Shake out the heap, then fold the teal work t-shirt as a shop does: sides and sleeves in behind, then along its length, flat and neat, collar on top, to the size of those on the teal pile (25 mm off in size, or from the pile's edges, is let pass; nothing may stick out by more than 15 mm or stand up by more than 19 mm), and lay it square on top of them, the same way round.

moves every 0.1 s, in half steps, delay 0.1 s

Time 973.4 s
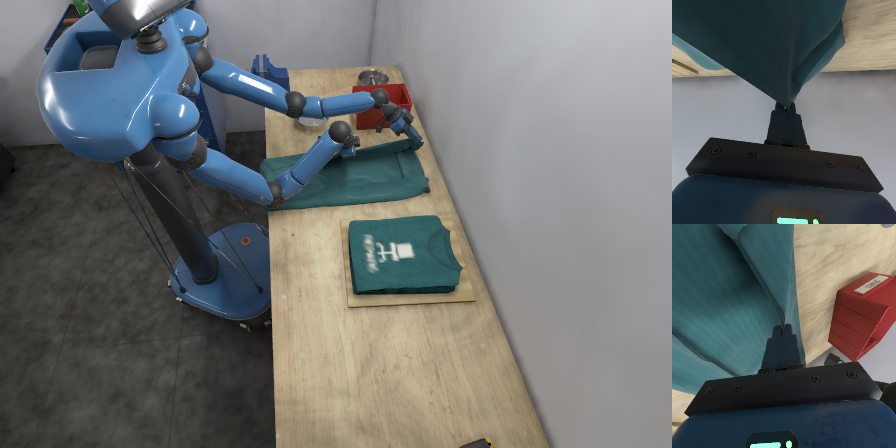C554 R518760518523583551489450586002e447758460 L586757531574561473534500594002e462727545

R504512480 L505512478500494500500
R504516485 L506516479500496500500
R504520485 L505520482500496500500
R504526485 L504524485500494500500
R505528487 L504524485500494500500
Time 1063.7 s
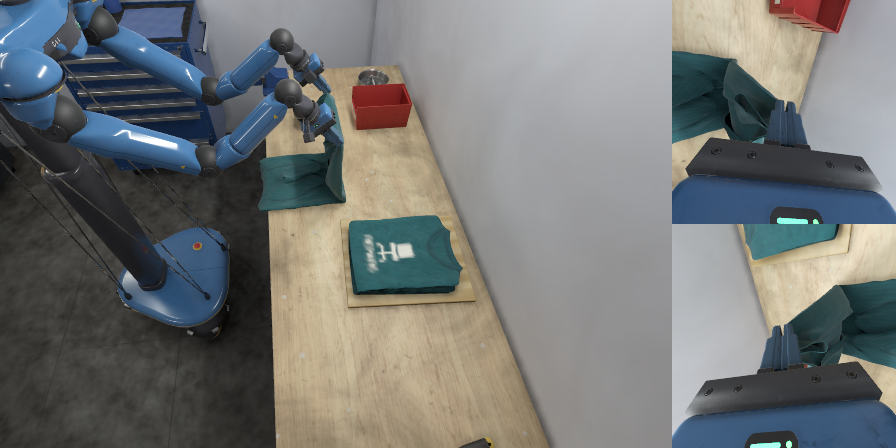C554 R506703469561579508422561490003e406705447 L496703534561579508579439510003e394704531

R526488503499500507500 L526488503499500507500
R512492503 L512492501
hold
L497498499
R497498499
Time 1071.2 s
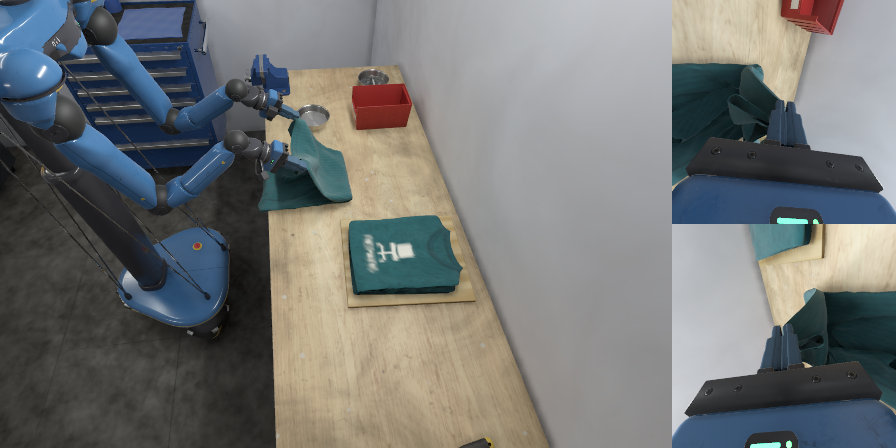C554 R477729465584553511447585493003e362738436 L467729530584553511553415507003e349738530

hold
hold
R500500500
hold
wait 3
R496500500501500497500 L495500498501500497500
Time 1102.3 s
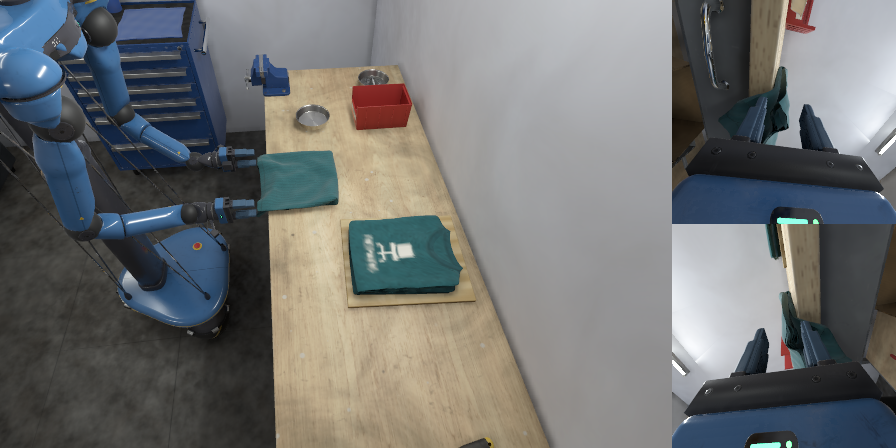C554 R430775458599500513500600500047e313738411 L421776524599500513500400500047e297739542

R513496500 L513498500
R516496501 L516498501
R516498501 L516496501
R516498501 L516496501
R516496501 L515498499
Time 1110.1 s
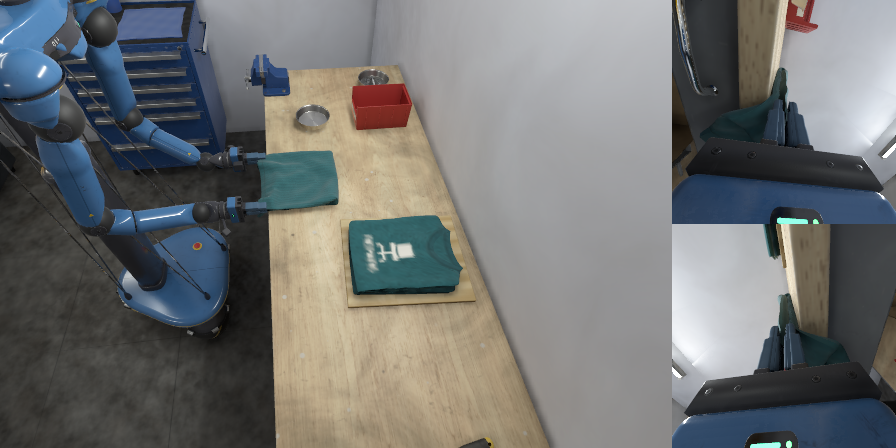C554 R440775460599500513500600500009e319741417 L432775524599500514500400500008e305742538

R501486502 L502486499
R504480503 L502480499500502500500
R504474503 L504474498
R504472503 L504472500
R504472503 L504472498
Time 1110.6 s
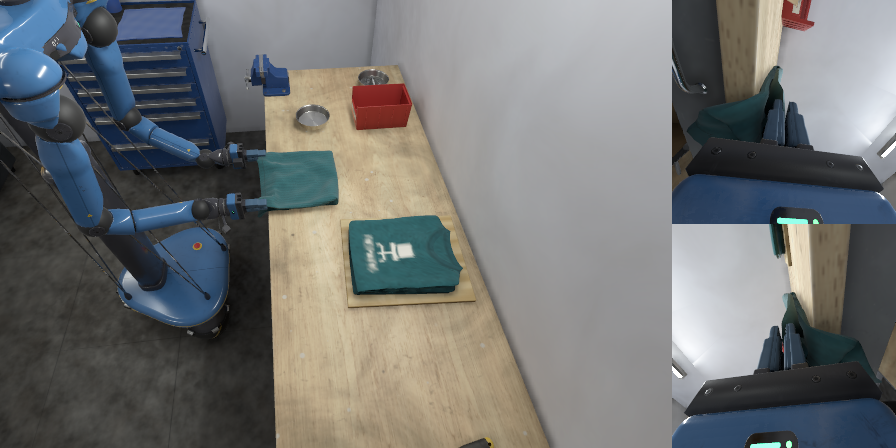C554 R441770460599500513500600500009e318740417 L433770523599500513500400500008e304741538

R504472503 L504472498
R504472503 L504472498
R504472505 L504472500
R504472503 L504472500
R504478503 L504476498
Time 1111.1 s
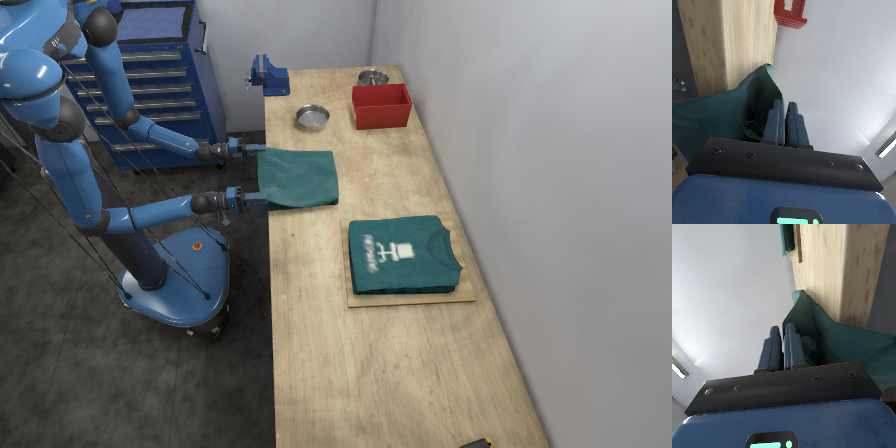C554 R442762461599500513500600500009e317740416 L434762523599500513500400500008e302741539

R503484501 L504484498
L502492499
hold
hold
hold
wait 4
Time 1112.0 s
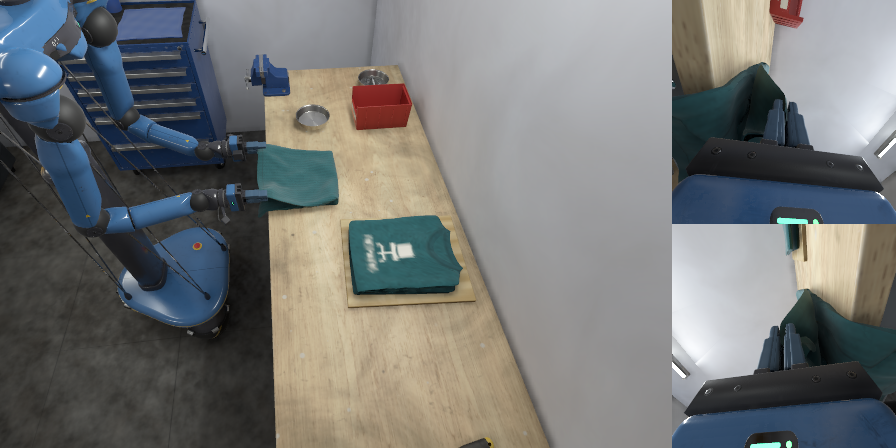C554 R442760461599500513500600500009e317740416 L435760523599500513500400500008e302741539

hold
R503496501500500504500 L503496501500500504500
R504492503500500509500 L504492500498500510500
R505488502498500514500 L506490499498500514500
R506488504496500520500 L508488498498500519500
R507486505497500521500 L510486497497500521500
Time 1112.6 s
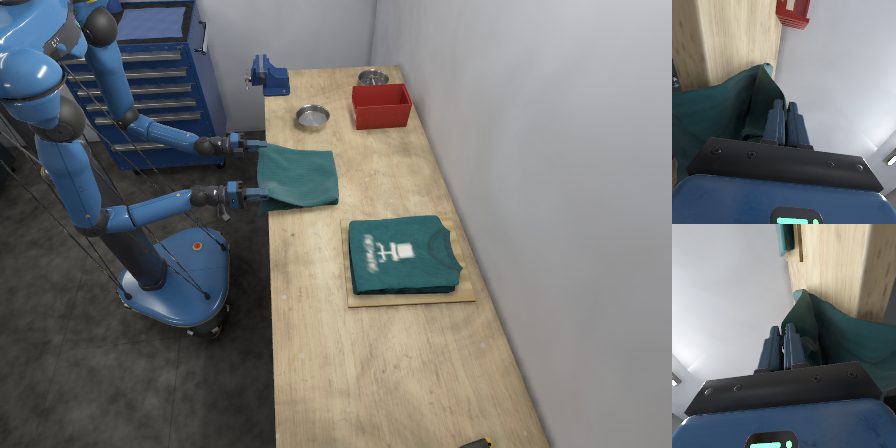C554 R443758462599509512491600499009e316740416 L436759523599509513509400501008e302741538

R507486505497500521500 L509486496497500521500
R509486505497500521500 L509486496499500521500
R510488506497500521500 L507488496497502521500
R507488505497500521500 L507488496497502521500
R505488506497498521500 L509486496497500521500
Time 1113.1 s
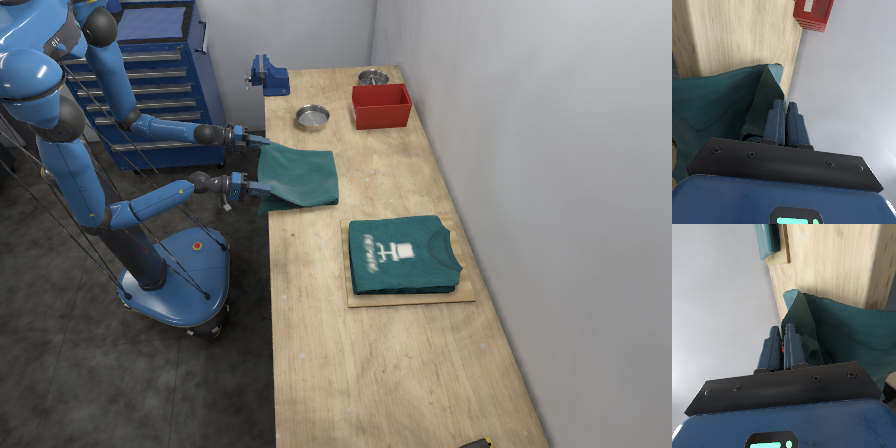C554 R446754463594531512470595496009e320741418 L439754522595530512530405504008e306742537

R505486506499498521500 L509486496498500523500
R507486505499500521500 L507486496499500521500
R506488504497500517500 L505490497499500516500
R504492503497500512500 L504492498499500512500
L502496499499500507500
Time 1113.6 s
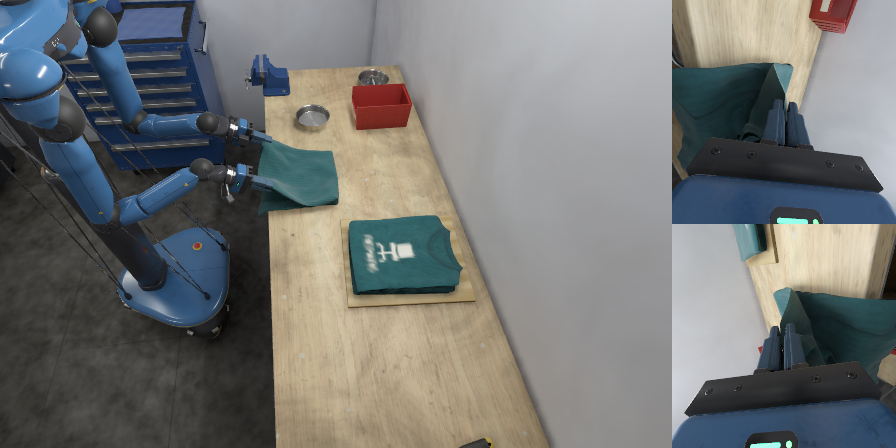C554 R447751465588545512455589494009e325742421 L440752521588545511545411505008e313742535

hold
hold
hold
hold
hold
R506490499501500502500 L506490504499500503500
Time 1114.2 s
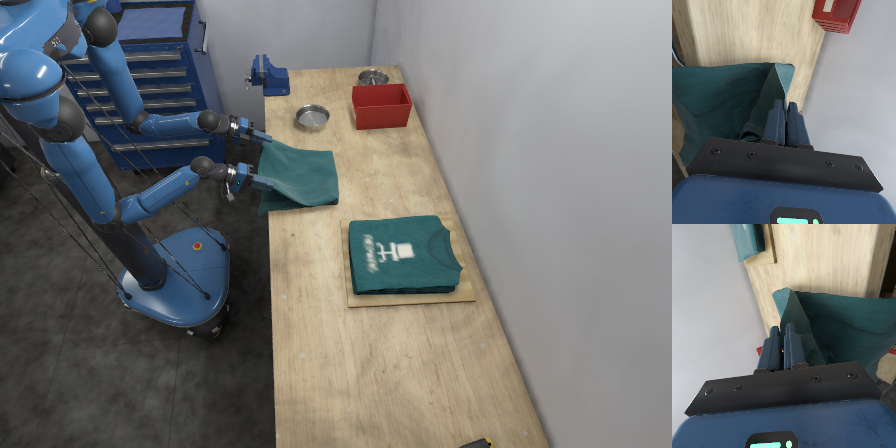C554 R447751465588547511454588494009e327742422 L441751521588547511547412505008e314743535

R515478499500500504500 L512478507
R524466499498500505500 L522466509500500504500
R531460500498500505500 L528460511499500507500
R536458500499500507500 L530458512499500507500
R535458499500500509500 L532458511499500507500
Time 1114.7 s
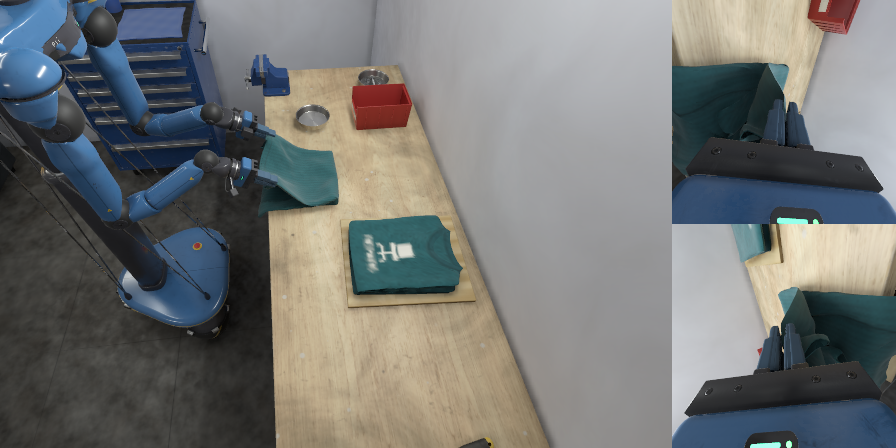C554 R452745465586550511451587493009e334743426 L445745523586550511550413506008e321743533

R533456499499500507500 L535458512499500507500
R536458500499500507500 L535458512499498507500
R537460502499500507500 L534460510499498507500
R537460502499500507500 L534460510499500507500
R537460502499500507500 L535460508498500510500
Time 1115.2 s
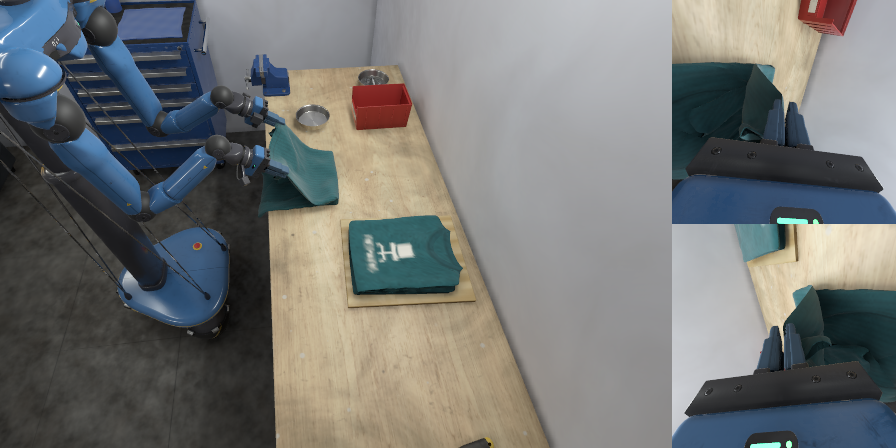C554 R463732465582557511444582493009e354741434 L455732526582556511556417507008e341740530

R538460501497502508500 L537460508498500510500
R539462503498502510500 L537460508498500510500
R539460503499500512500 L537460507498500510500
R537460502499500512500 L537460507498500510500
R539458503498500510500 L539460508501500511500
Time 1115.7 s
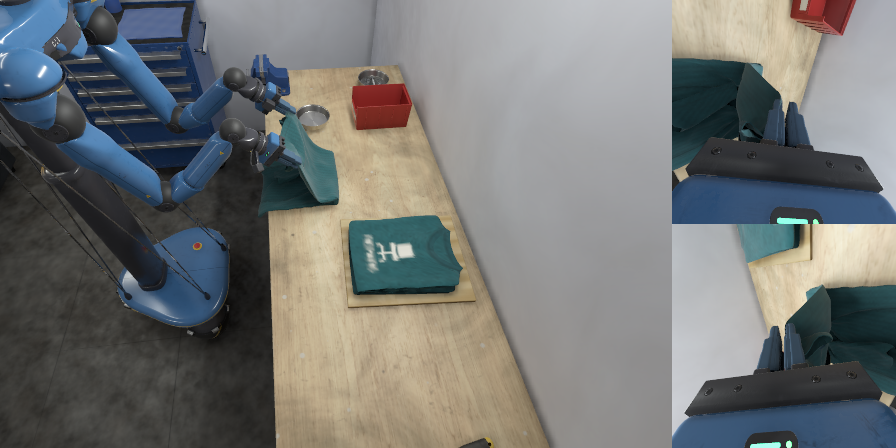C554 R473723465577563510437577492009e369736439 L465723528577563509563422509008e357735529

R540460505498500510500 L539462508501500511500
R540464505499500512500 L541462507498500510500
R541468502501500511500 L541466507498500510500
R544470503500500509500 L542470508498500510500
R543476506498500510500 L544476508498500510500
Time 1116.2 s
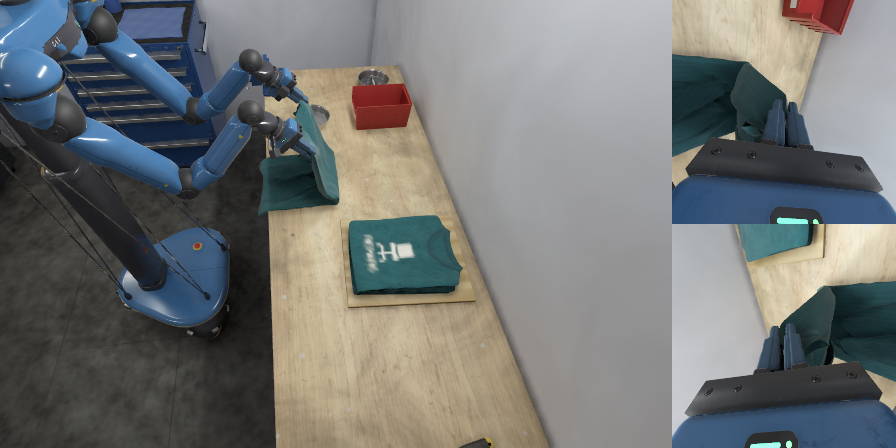C554 R484713466570571509430571491009e387725443 L476713530570570509570429509008e375724529

R546480507498500510500 L545480505498500510500
R549484505499500507500 L549484505500500509500
R552486506499500507500 L552486506499500507500
R552488506499500507500 L553488508499500507500
R553488508500500504500 L553490508499500507500
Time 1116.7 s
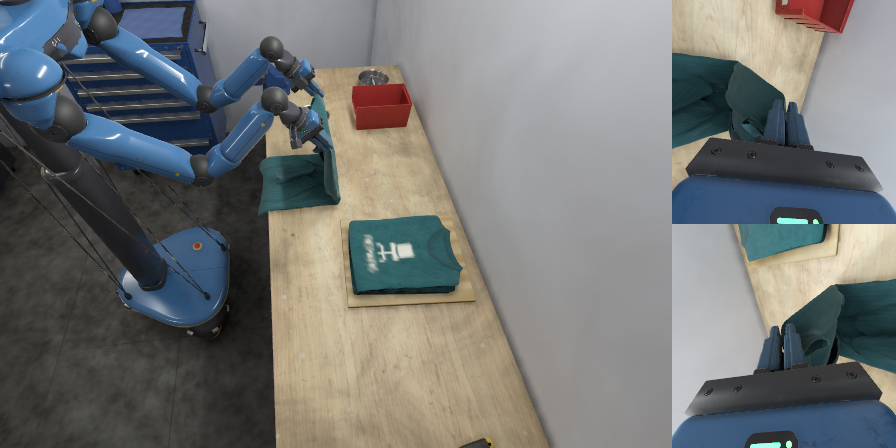C554 R499707468563577508423563490009e403710446 L491707532563577508577436510008e391708531

R553492508500500504500 L553492508498500505500
R550496507500500504500 L550496507500500504500
R547504506 L549504505
R547512506 L546512504499500498500
R546520507 L545520505
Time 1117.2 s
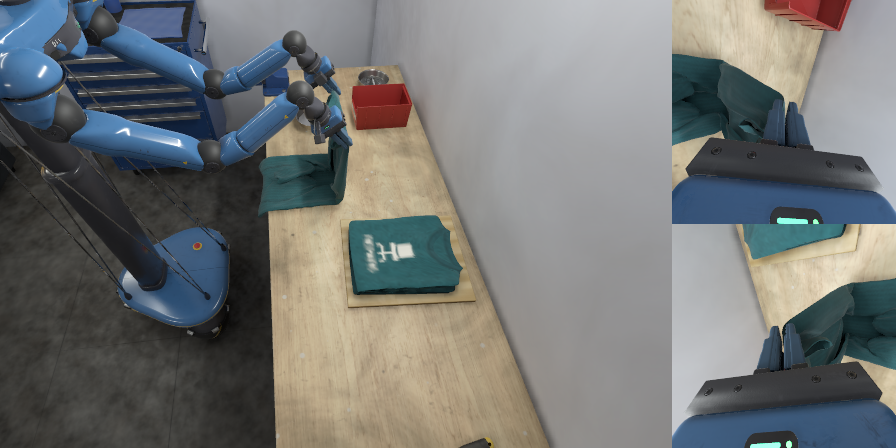C554 R512707470560580508421560490009e410700447 L504707534559580508580440510008e398697531

R545528505 L546528507
R543538506501500497500 L545538505501500497500
R540542505 L540542505
R533538504 L531538505
R523528502 L521528503
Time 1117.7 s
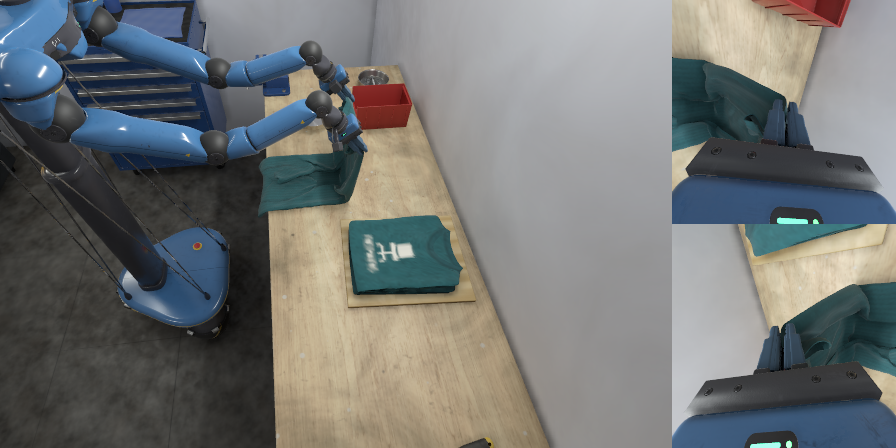C554 R525716472560580508421561490009e415691448 L516716536560580508579439510008e403687532

R509514500499500498500 L512514501
R500502500
hold
L497498499499500498500
hold
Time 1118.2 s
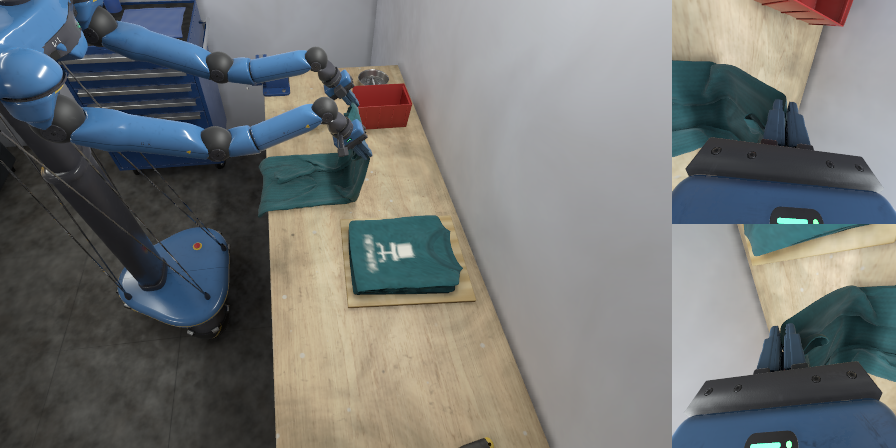C554 R528720472561579508422561490009e416688448 L520720536560579508579439510008e405683533

hold
hold
hold
hold
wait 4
R493492499 L493494499
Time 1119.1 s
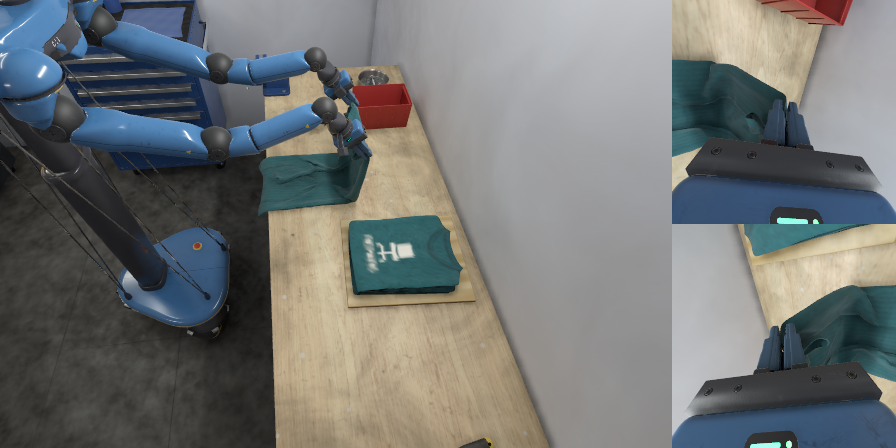C554 R528720472561579508422561490009e416689448 L520720536561579507578439510008e404684533

R484486499 L483486497
R474480497 L473478495501500502500
R467474496 L469472495
R464470495 L466472494
R464472495501500502500 L464472495
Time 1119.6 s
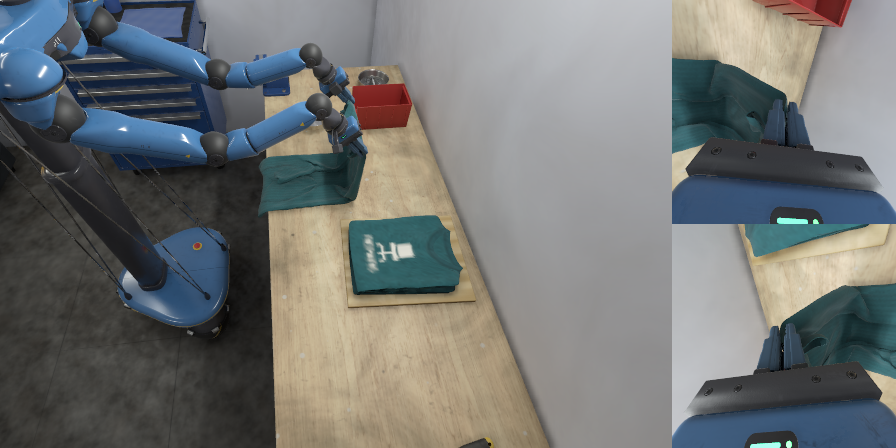C554 R523715471561579508422561490009e414694447 L515716535561579508579439510008e402690532

R467474496 L464472495501500502500
R467472496 L467474496
R465474497 L467474496
R465474497 L466472494
R464472495 L466472494499500498500
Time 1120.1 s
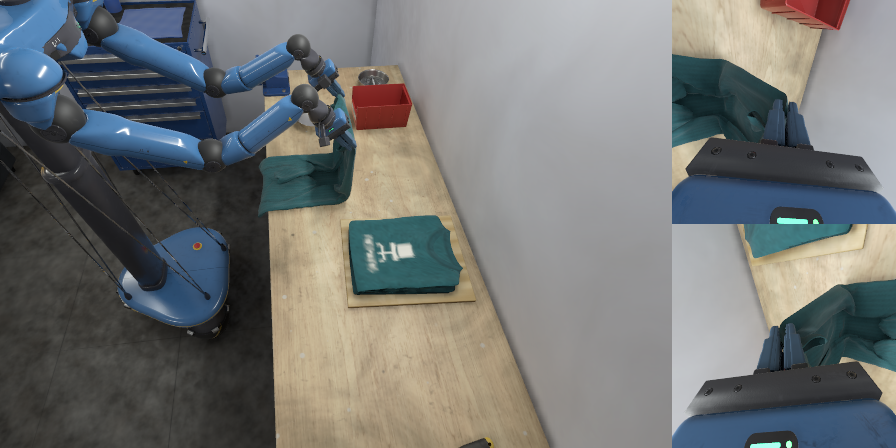C554 R514708470561579508421561490009e410700447 L505708534560579508579439510008e398697531

R466474494499500498500 L466474494
R473480495 L471480496
R479486499 L479486497
hold
R498498501
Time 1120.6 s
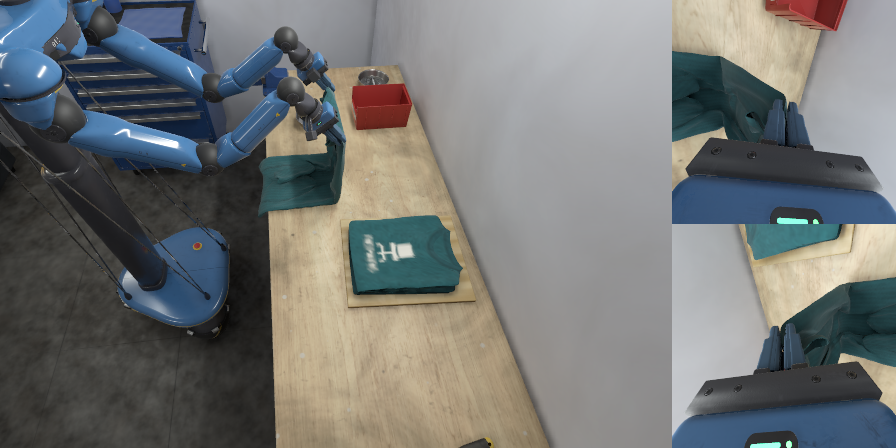C554 R505702469561579508422562490009e408703447 L497702533561579508578438510008e396701531

L500500500
hold
hold
hold
hold
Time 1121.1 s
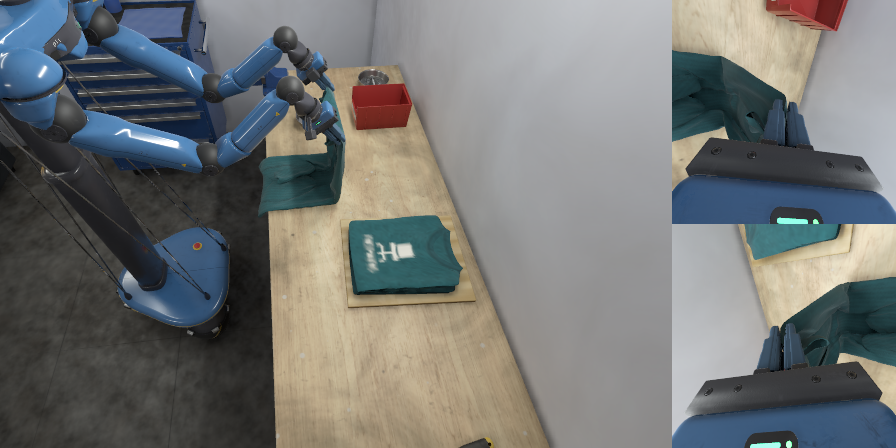C554 R505702469561579508422562490009e408703447 L497702533561579508578439510008e396701531

hold
hold
hold
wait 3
R492502497501500497500 L491502500501500497500
R483508497500500496500 L484508499502500495500
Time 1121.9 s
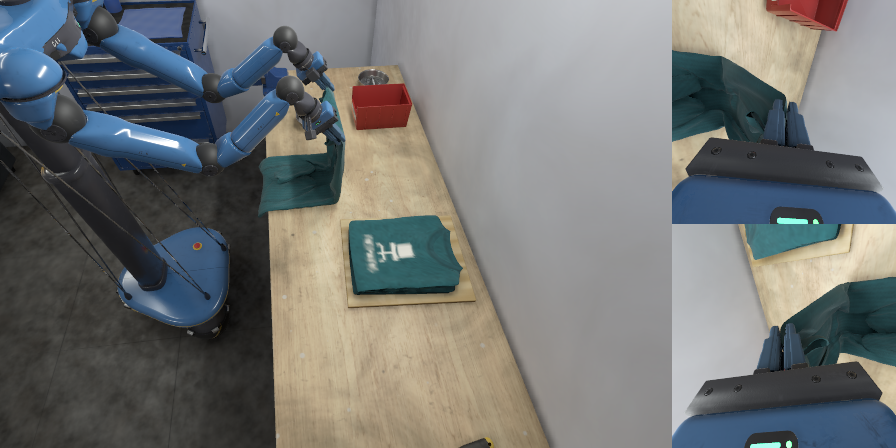C554 R505702469561579508422562490009e408703447 L497702533561579508578438510008e396701531

R474514497501500493500 L474514497501500493500
R468516498501500493500 L469516495501498493500
R466520494501500493500 L465518497501498493500
R466520494503500492500 L465518497500500491500
R467522496502500490500 L467520496502500490500
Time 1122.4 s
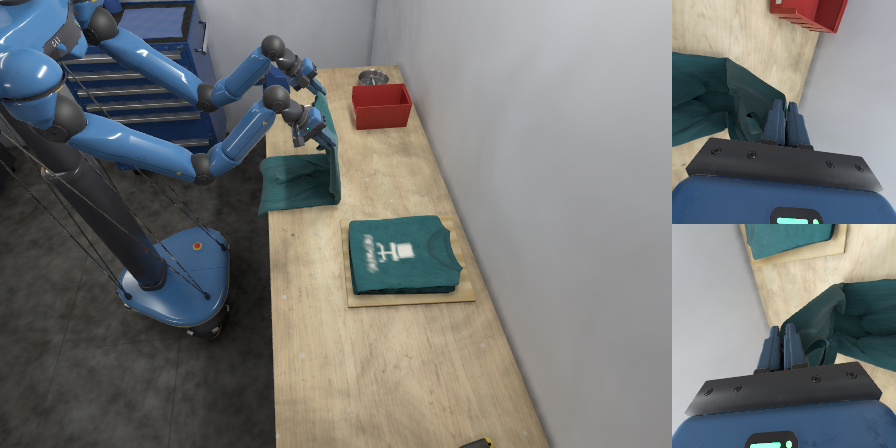C554 R498707468566574509426567491009e400713446 L489706532566574509574433510008e388711530

R467520496500500491500 L469522495503500492500
R467520496500500491500 L467520496502500490500
R467520496502500490500 L467520496502500490500
R467520496502500490500 L466520494500500491500
R467520496502500490500 L466520494500500491500
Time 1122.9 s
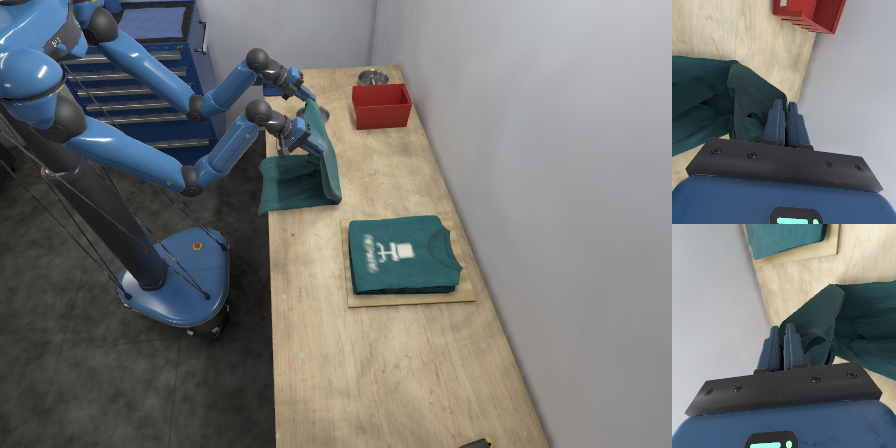C554 R489712467573568510433574492009e389724443 L480712531573568510567426509008e377722529

R469520495502500490500 L467520496502500490500
R469520495501500488500 L470520497501500488500
R467522496501500488500 L470522497501500488500
R467522496500500491500 L469522495502500490500
R469522495500500491500 L469522495502500490500
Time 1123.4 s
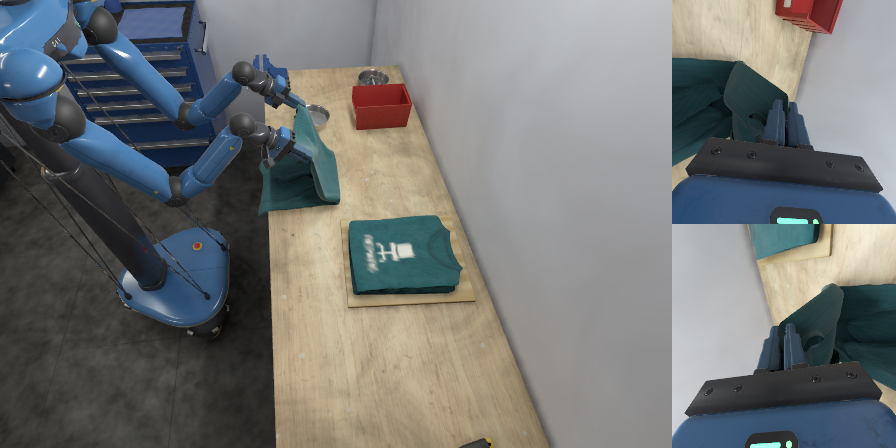C554 R480718466579560511441580493009e375733440 L471718530579560511559420508008e363731529

R470522497502500490500 L469522495502500490500
R470524497502500490500 L469524495502500490500
R469524495501500488500 L470524497501500488500
R469524495501500488500 L470524497501500488500
R470524497502500490500 L470524497502500490500
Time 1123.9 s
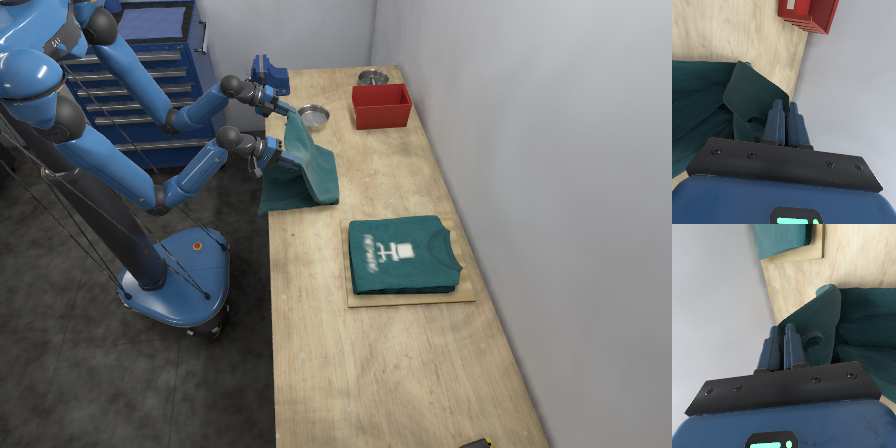C554 R471725465585552511449586493009e361739436 L463725529585552512551414507008e348738530

R471524496502500490500 L471524496502500490500
R471524496502500490500 L471524494502500490500
R472526498502500490500 L471526494500500491500
R472526498500500491500 L472528493500500491500
R473526500500500491500 L474528493502500490500
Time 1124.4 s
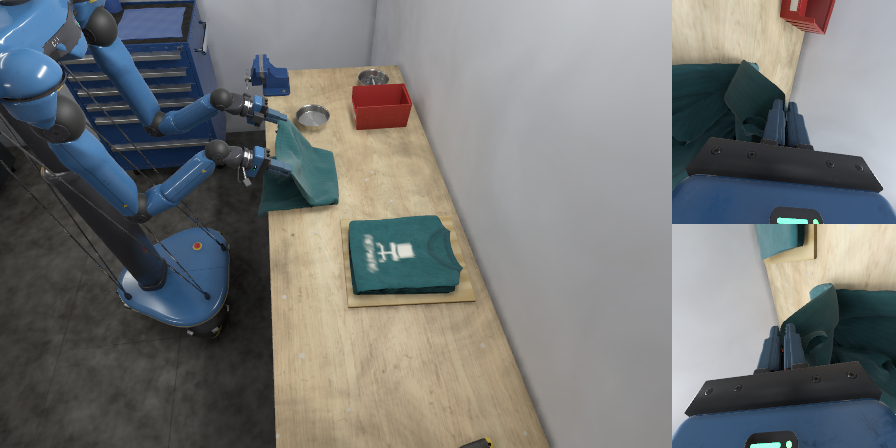C554 R463732464589544512457590495009e346742431 L455732527589544512543410506008e333742531

R471528501502500490500 L474528493502500490500
R471530501502500490500 L474528493502500490500
R474528502500500491500 L475526490500500491500
R480522501501500493500 L480522492501500493500
R485516501502500495500 L487516495502500495500
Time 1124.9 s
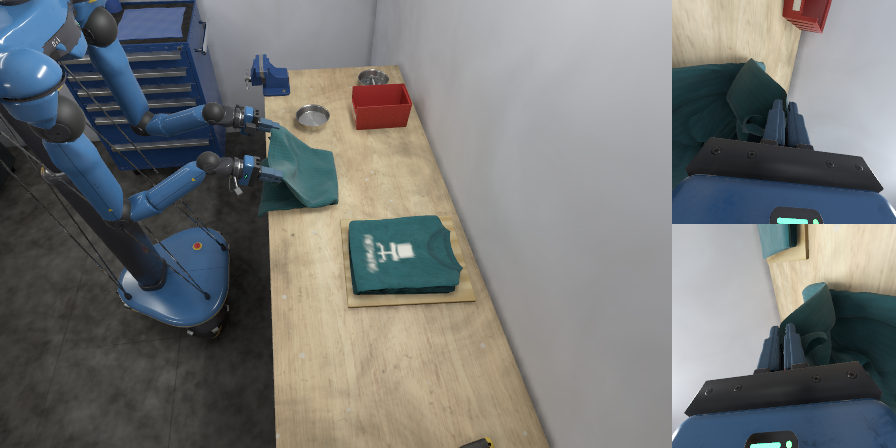C554 R456740464593536512464593495009e333743426 L448739525593536513535407505008e320743533

L494510496500502496500
R498504501
L500500500500500500500
hold
hold
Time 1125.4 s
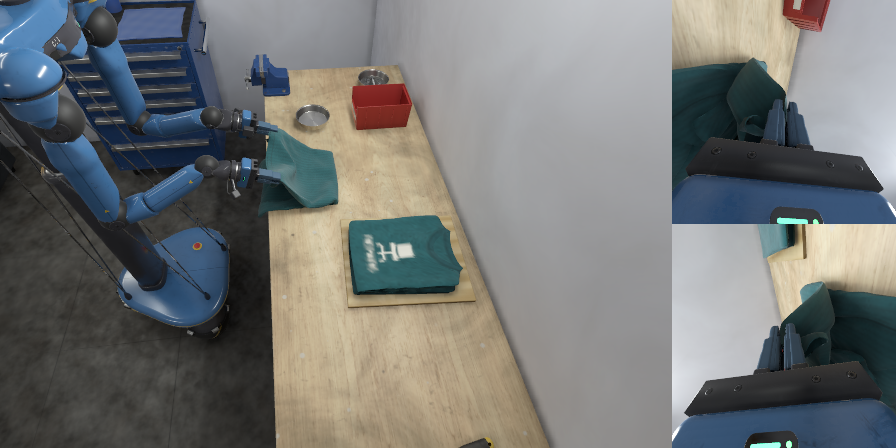C554 R455741464593534512466594496009e330743424 L447741524593534512533406504008e317743534

hold
R496496497 L496496502
R494494496 L495494503
R491492495 L490492503498500501500
R489488496497500499500 L487490504
R488488495 L487488504
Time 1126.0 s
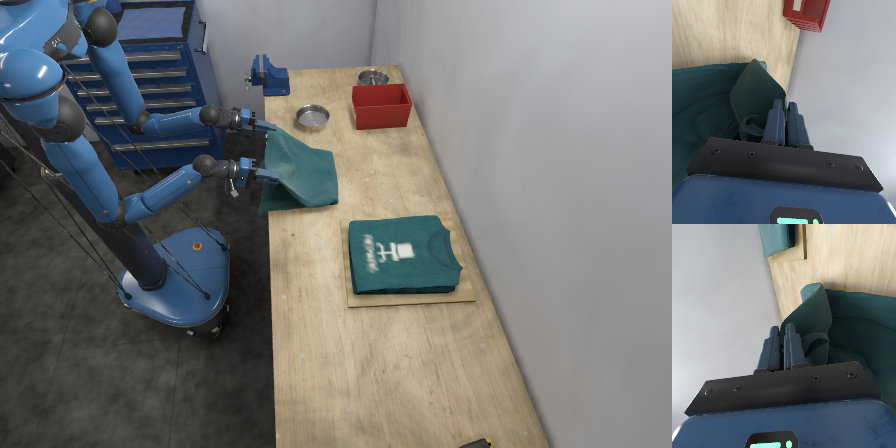C554 R453740463593534512466594496009e329742424 L445740525593534512534406505008e316743534

R487490495 L487490502
R489492496 L489492501
R494494496 L492492502
R497496499
hold
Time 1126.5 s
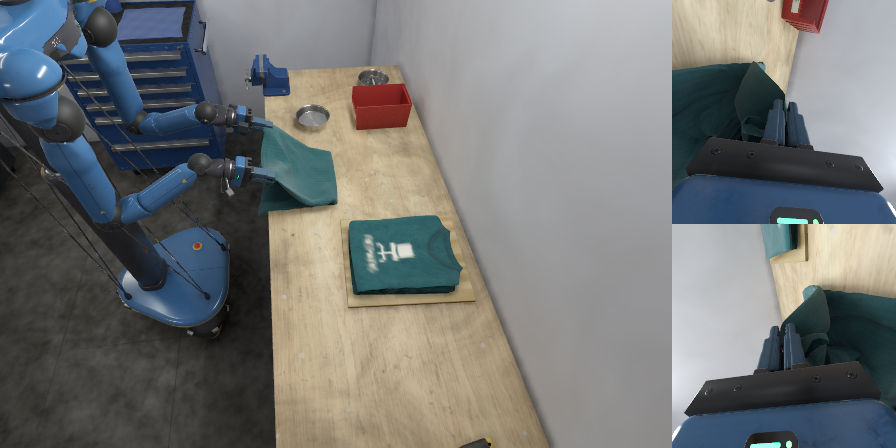C554 R451738462593534512466594495009e327742423 L442738526593534512534406505008e314743535

R500498500
hold
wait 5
R496504500 L495504498
R490508503501500497500 L491508495501500497500
R486514503502500495500 L486514494502500495500
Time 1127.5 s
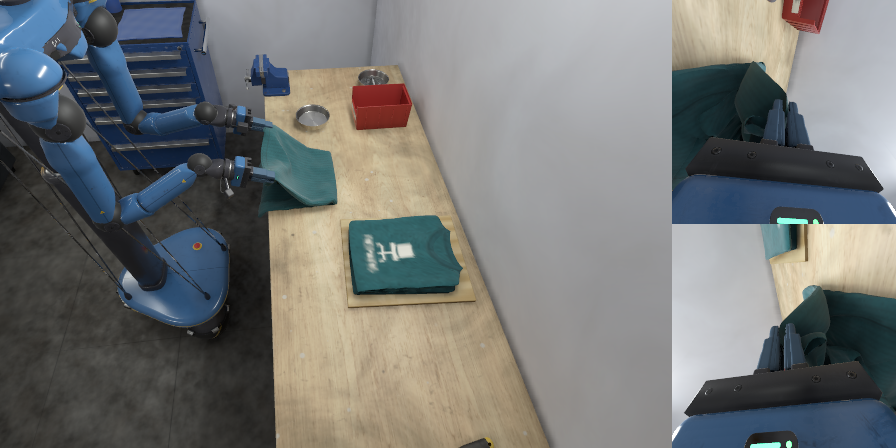C554 R450738462593534512467594495009e327742423 L442738525593534512534406505008e313743535

R483518502501500493500 L484518494501500493500
R482520504501500493500 L483520493500500491500
R482522504501500493500 L483520493501500493500
R484522503502500490500 L485522492501500493500
R484522503503500492500 L486522494501500493500
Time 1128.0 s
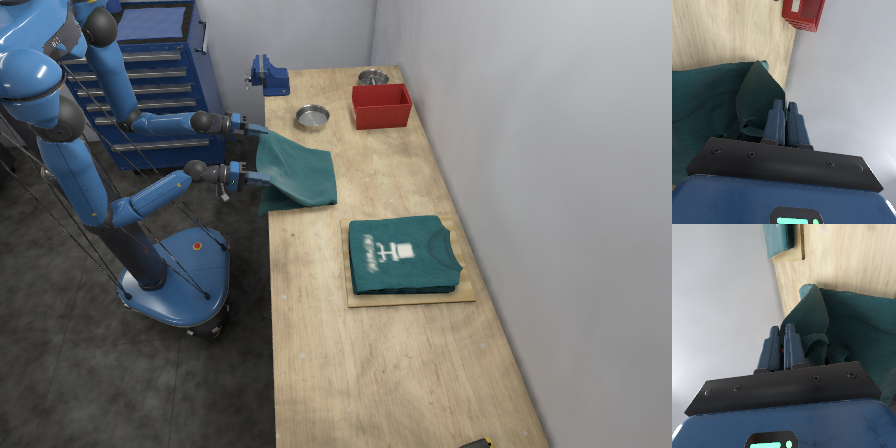C554 R446744463595527512473596496009e321741419 L438743523595528512527404504008e307742537

R484520503501500493500 L485522492501500493500
R484522503501500493500 L485522492500500491500
R484522503501500493500 L486522494502500490500
R486522503500500491500 L488522493503500492500
R487522504500500491500 L488522493501500493500
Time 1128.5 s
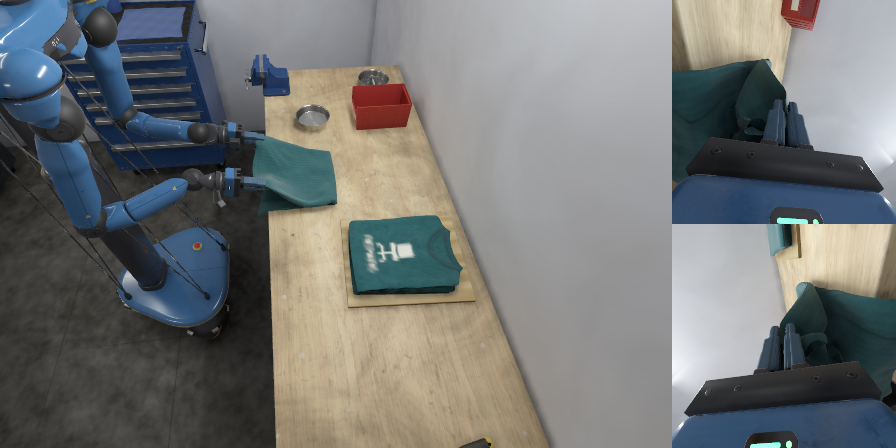C554 R441750464597520512480598498009e317740415 L434750521597520513520402502008e302741539

R487522504503500492500 L488522495500500491500
R488522503503500492500 L490522494500502491500
R488524503500500491500 L490524494500502491500
R488524503500500491500 L488524495502500490500
R488524503502500490500 L488524495503500492500
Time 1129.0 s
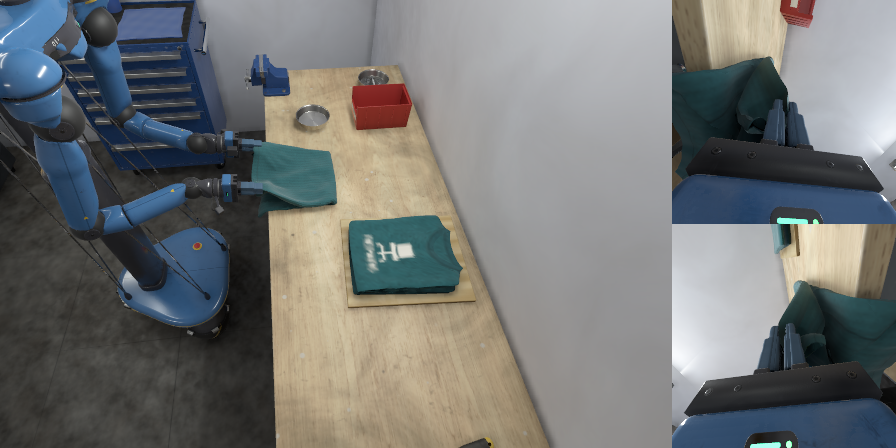C554 R438756465599512512488599498009e315739413 L431756519599512512512401502008e299740541

R490520503 L491518495501500493500
R494512501500500496500 L495512498
R498506501 L497506499
R500502500
hold
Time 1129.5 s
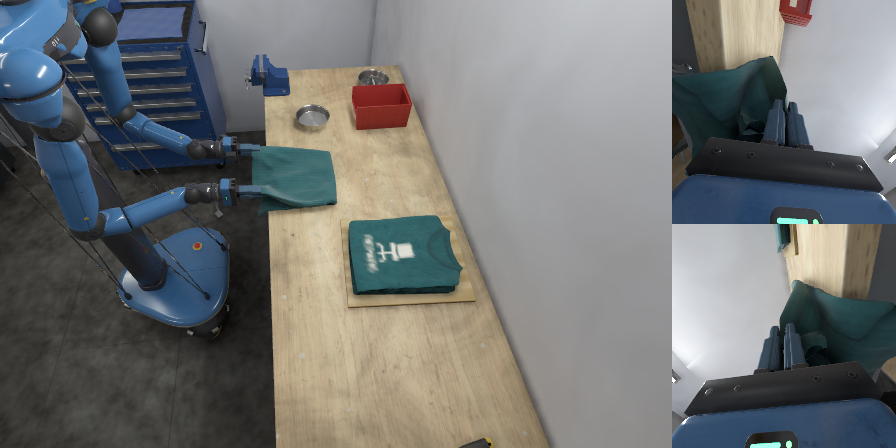C554 R436760466599507513493600499009e315739412 L429760519599508512508400501008e299740542

hold
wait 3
R499502498 L498504501501500497500
R497508495501500497500 L497508504500500496500
R496512491502500495500 L496512506499498494500
R495514489501500493500 L495514509501498493500
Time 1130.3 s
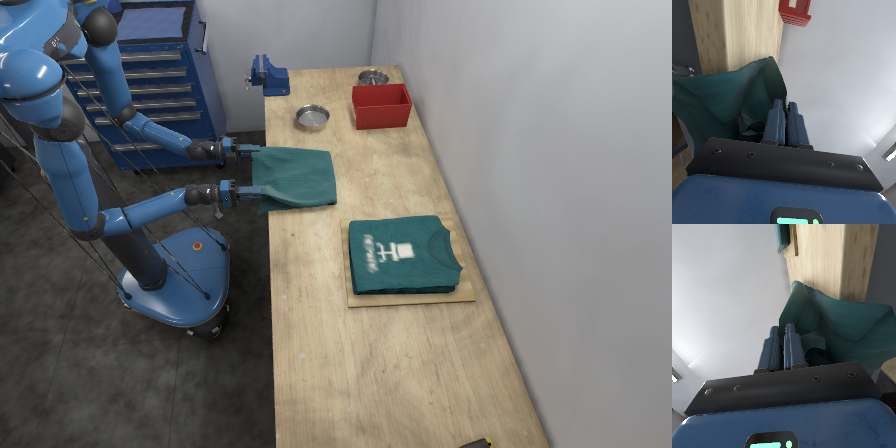C554 R436761465599506513494600499009e315739412 L429761519599506513506400501008e299740542

R497516488501500493500 L494514510501500493500
R497518490502500495500 L494516510501500493500
R496516491500500496500 L493518508
R496516491 L495518507501500497500
R497518488 L494518510
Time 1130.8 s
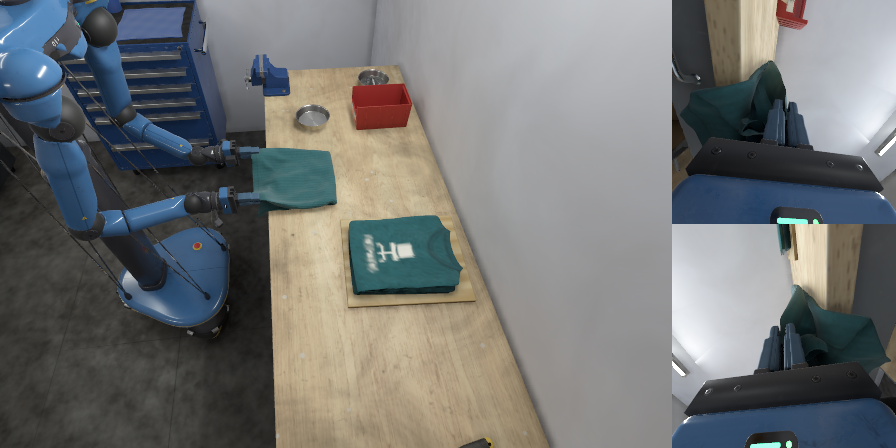C554 R435766462599500513500600500009e314739412 L427767522599500513500400500008e299740541

R497518488 L496516511
R497520490 L495518509
R499520494 L496518506
R499520494 L496520506
R499518494 L498520505
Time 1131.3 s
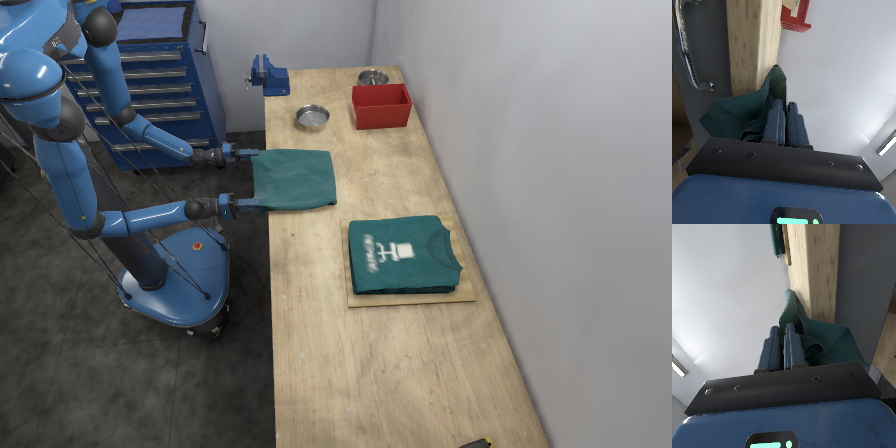C554 R434771460599500513500600500009e314739413 L426771524599500513500400500008e298740541

R500516496 L500516504
R499510498 L499510503
R499506498 L498506501
R500502500 L500502500
hold
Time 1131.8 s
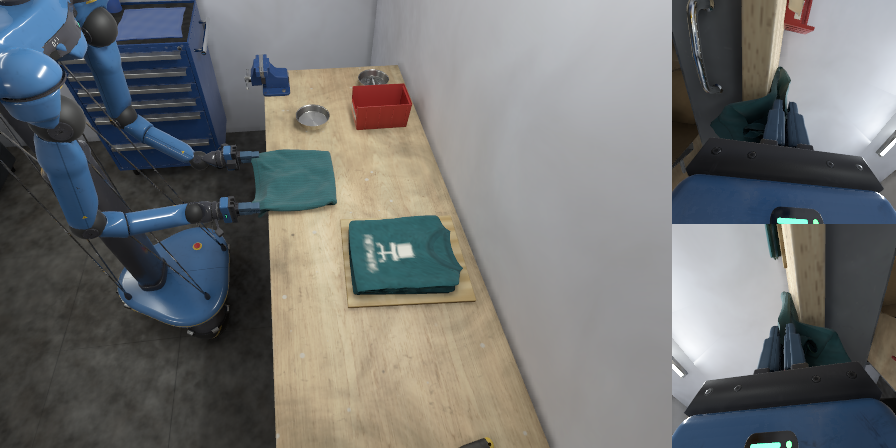C554 R434774459599500513500600500009e314739414 L426774525599500513500400500008e299740540

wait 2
R498500501 L497500499
L496500500
R496500500 L493500499
R496500500 L493500499
L495500498
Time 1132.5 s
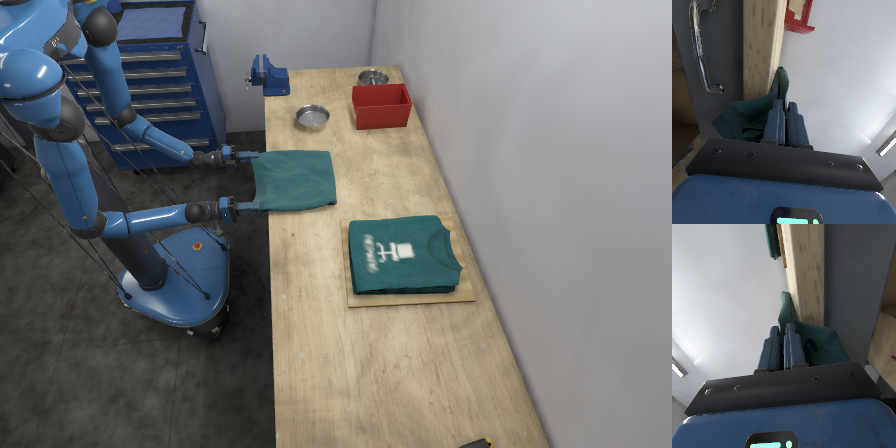C554 R434775459599500513500600500009e314739414 L425775525599500513500400500008e299740540

R498500501501498497500 L496500500
hold
R498500501500500500500
hold
hold
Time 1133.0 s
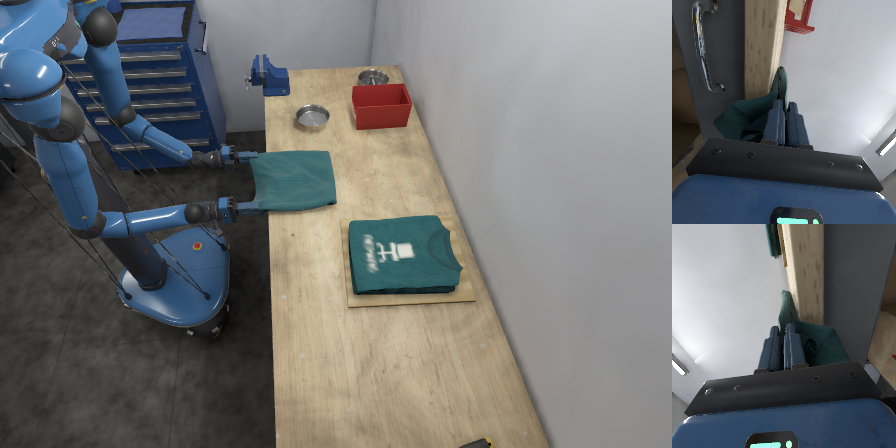C554 R433775459599500513500600500009e314739413 L424775525599500513500400500008e298740541

R500496500500500500505 L499494498500502500507
R502492499500500500520 L499490498498502501521
R501490497 L497490499
R499490498 L498490501
hold
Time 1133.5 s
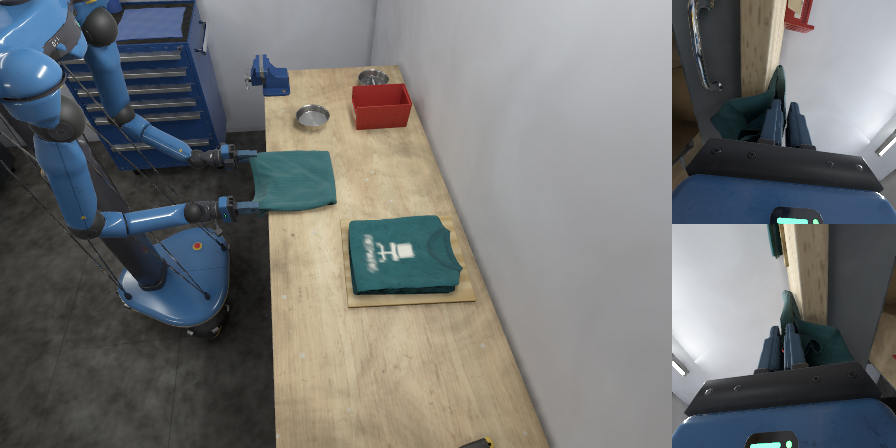C554 R433773459599500513500600500014e314739413 L424773524599500512500400501019e297740541

hold
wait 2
R497498499 L496500500
R491498495 L489500501
R488500495 L487500502
R488500495 L488498503
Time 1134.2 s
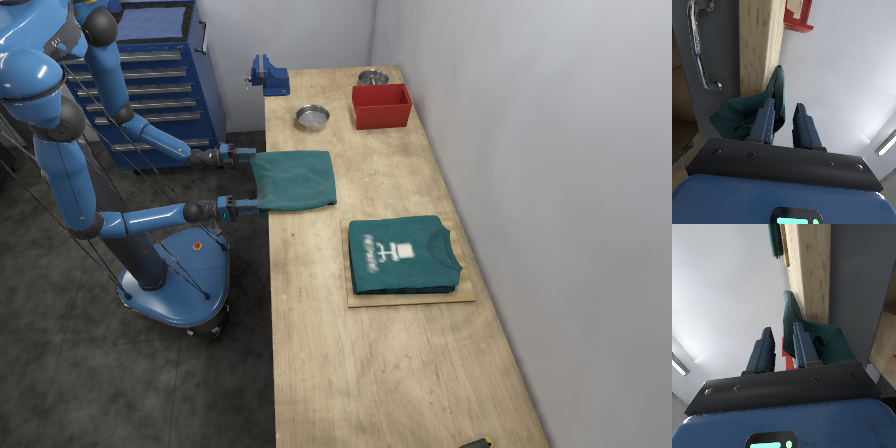C554 R432773458599500513500600500029e313739412 L423773524599500512500400501029e296739542

R488500495 L490498503
R488500495500502500504 L490500503500500500504
R487500495 L485500501
R482500495500500500506 L480500501500500500507
R479500494 L479500502
